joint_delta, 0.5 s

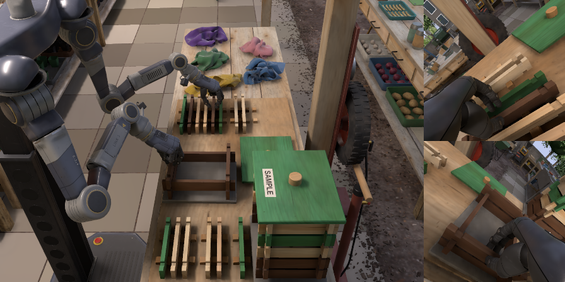R joints 35 35 -100 114 -2 -92 72, 386 -24 118, 3 1 -100, 100 1 3, 8, tips 15 35 125, 23 58 125, 6 58 125, -10 42 56, -22 42 51. L joints 43 15 -16 89 23 -66 -29, 508 373 77, 8 0 -100, -100 -1 -8, 15, tips 15 -32 125, 24 -62 125, 6 -61 125, -10 -40 66, -22 -39 59. Torso joints 721. Base. Camera 597 -1029 1025, -5 77 -63, 100 4 -3

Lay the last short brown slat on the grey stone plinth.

R498501504502502497498506t500496500i500503500m500503500r500500501l501499501 L496486501470499542489494t500495500i500504500m500503500r500500500l500500500 B500500500
